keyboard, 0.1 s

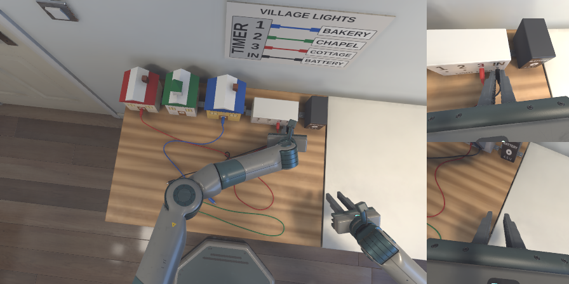R 403 1056 19, -8 86 51, 99 0 15, 28. L 268 1113 274, 23 82 52, 97 -21 -11, 11. Base. Camera 1166, -2 98 20, 100 2 0

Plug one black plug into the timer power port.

L> w3 x11
